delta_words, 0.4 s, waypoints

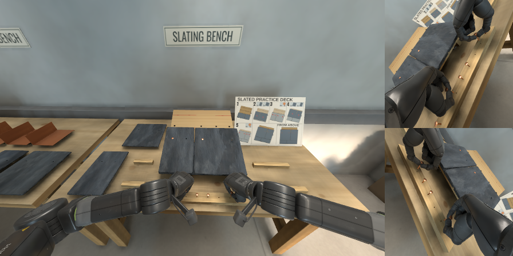R 153 507 277, 5 99 16, -50 -11 86, 0, tips 18 37 106, 19 51 108, 7 43 68, -10 41 61, -22 40 55. L -32 508 283, -3 99 16, -56 12 -82, 0, tips 18 -37 106, 20 -51 108, 7 -44 68, -10 -41 61, -22 -40 55. Base. Head 3 28. Camera 1330, 0 56 83, 100 1 0

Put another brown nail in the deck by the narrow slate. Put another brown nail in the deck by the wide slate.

R right 13 up 72 away 34 tipaway 2t500502499i500499499m500500500r500500500l501499501 L left 2 up 74 away 35 tipaway 2t501497499i500503499m500500500r500500500l500500500 B500500500
